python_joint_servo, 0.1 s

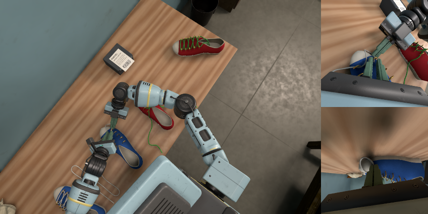R joints 107 33 -75 62 128 -80 90, 606 -132 41, -22 77 -60, -94 -34 -10, 1. L joints 124 18 -95 93 74 -42 42, 587 -93 76, 35 -62 -70, -70 -67 24, 11. Torso joints 313. Base. Camera 350 -181 1175, 10 -16 -98, -80 -60 1
right.servo_j([1.875, 0.576, -1.301, 1.087, 2.237, -1.403, 1.570])
right.gripper.move(0.001)
left.servo_j([2.164, 0.307, -1.660, 1.619, 1.300, -0.725, 0.734])
left.gripper.move(0.011)
torso.move(0.313)
base.move(0.000, 0.000, 0.000)

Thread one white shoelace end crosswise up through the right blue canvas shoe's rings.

right.gripper.move(0.000)
left.servo_j([2.143, 0.317, -1.661, 1.625, 1.268, -0.682, 0.716])
